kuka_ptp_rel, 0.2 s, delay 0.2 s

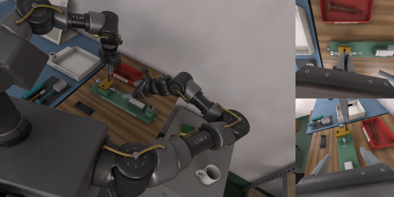R joints 79 55 -78 119 -46 5 -100, 506 -149 127, 21 74 -64, 96 -28 0, 93. L joints 113 -10 -116 65 -72 32 137, 576 -18 144, 0 0 -100, -48 -88 0, 5. Torso joints 649. Base. Camera -79 -260 790, 64 2 -76, 21 -96 16

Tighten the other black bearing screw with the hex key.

R: PTP_REL {A1 -0.02, A2 0.05, A3 0.00, A4 0.01, A5 0.03, A6 0.03, A7 -0.03}
L: PTP_REL {A1 0.24, A2 0.04, A3 -0.91, A4 0.90, A5 1.54, A6 0.30, A7 -5.70}
L: GRIP(0.2)
